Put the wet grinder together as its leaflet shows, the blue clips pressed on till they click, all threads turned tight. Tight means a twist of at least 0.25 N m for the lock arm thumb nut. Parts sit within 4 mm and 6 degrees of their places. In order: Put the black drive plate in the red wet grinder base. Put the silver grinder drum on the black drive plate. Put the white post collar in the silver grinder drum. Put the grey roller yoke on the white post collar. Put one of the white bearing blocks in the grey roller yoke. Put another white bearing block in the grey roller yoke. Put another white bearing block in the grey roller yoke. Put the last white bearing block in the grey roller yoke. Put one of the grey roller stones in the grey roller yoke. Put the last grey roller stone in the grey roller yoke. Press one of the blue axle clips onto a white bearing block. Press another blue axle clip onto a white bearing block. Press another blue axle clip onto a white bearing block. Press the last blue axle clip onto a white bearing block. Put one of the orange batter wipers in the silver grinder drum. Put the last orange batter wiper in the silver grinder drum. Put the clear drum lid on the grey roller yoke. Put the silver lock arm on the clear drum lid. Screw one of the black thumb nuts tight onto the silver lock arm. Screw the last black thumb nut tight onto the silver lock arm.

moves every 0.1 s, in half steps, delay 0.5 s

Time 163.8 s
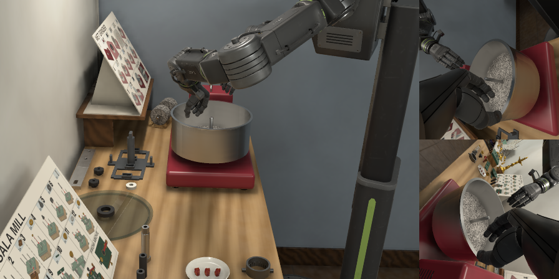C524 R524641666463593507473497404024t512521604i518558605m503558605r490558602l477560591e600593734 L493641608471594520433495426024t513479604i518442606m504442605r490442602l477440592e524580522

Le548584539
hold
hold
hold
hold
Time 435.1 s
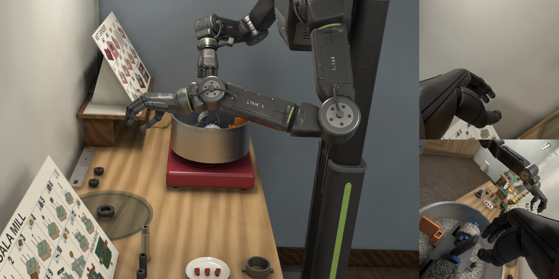C524 R505632650500599490508490401017t512524604i520554606m505554605r492534556l482533550e545599737 L461626548443582498582557502023t512478604i518443606m503443606r489442602l477441592e578611528

R474518636501494504500
R475524636
R477542629503494503500
R484564616503494501500
R492590588502490499500e487528485
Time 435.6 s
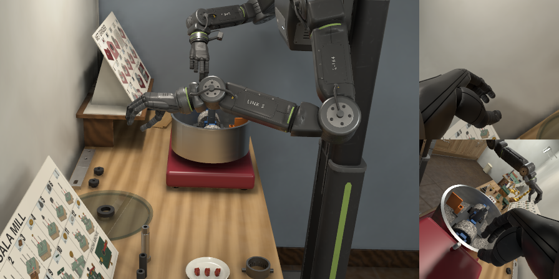C524 R497635681498599489512489401017t512524604i520554606m505555605r492534556l482533550e553584749 L461626548443582498582558502023t512478604i518443606m503443606r489442602l477441592e577611528

R502614560501490496500e474542477
R508626531503488495500e469554468
R513630508503490495500e467560462
R515618495505490494500e467554462
R514600491503492497500
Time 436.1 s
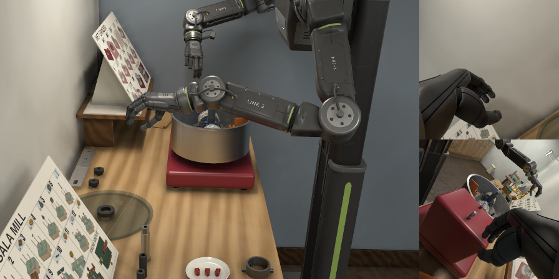C524 R493643705497599489516490402017t512524604i520554606m505554605r492534556l482533550e555581751 L461626548443582498582557502023t512478604i518443606m503443606r489442602l477441592e577611528

R510574493503494497500
R508552493
R507530496502498499500
hold
hold
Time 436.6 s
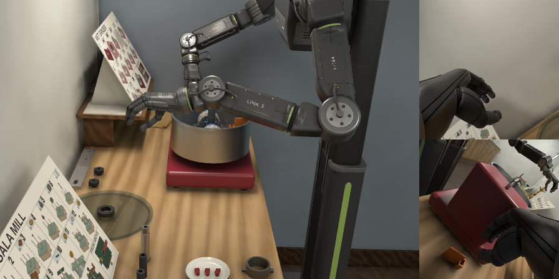C524 R494668710501599489522489403017t512524604i520554606m505555605r492534556l482533550e549592744 L461626548443582498582557502023t512478604i518443606m503443606r489442602l477441592e577611528

R502500499
hold
hold
R499516498
R499534498t500502500i500498500m500497500
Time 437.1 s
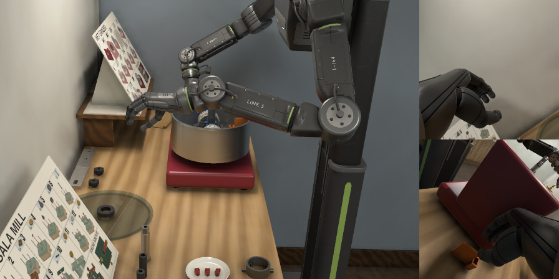C524 R495677710503599490524489404017t512524604i520554606m505555605r492534556l482533550e547596741 L461626548443582498582557502023t512478604i518443606m503443606r489442602l477441592e577611528

R499548498500498500500t501503499i500497499m500498499
R499552498t501508498i499495498m500496498r500500498l501500498
R499542498t500504500i500495500m500496500r501500500l501500500
R499532498i500497501r500500501
Rt500500501i501498501m500497501r500500501l500500501
R502508499t500502501i500495500m500495500
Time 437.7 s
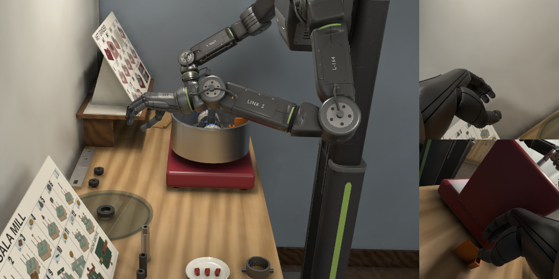C524 R495681709503599490525489404014t512525604i520552605m505553605r492534556l482533550e545598738 L461626548443582498582557502023t512478604i518443606m503443606r489442602l477441592e577611528

Rt500503501i500494500m500495500
Rt500504500m500495500
R502500499t500502499i500497499m500499499
Rt501509497i499495498m500497498r500500499l500500499
Rt502516494i498493497m500495497r500500497l500500498
